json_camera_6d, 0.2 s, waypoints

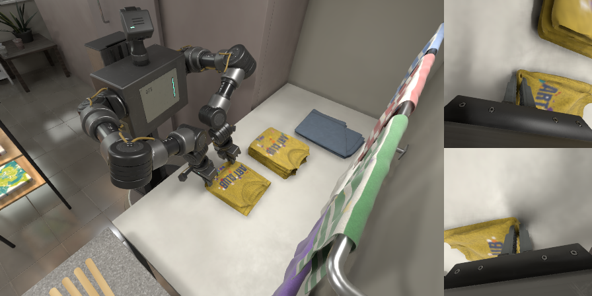R -56 144 986, 18 63 75, -76 -39 51, 8. L 42 58 1073, 23 58 78, 76 39 -51, 8. Base. Camera 1649, 4 -70 -72
{"right": {"position": [-0.056, 0.144, 0.986], "rotation": [-0.619, 0.668, -0.414, -0.765, -0.390, 0.513], "gripper": 0.008}, "left": {"position": [0.042, 0.058, 1.073], "rotation": [0.602, -0.718, 0.350, 0.764, 0.391, -0.513], "gripper": 0.008}, "base": [0.000, 0.000, 0.000]}

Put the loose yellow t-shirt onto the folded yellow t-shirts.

{"right": {"position": [-0.054, 0.145, 0.983], "rotation": [-0.620, 0.665, -0.416, -0.764, -0.393, 0.512], "gripper": 0.004}, "left": {"position": [0.045, 0.058, 1.072], "rotation": [0.602, -0.718, 0.349, 0.764, 0.392, -0.513], "gripper": 0.006}, "base": [0.000, 0.000, 0.000]}
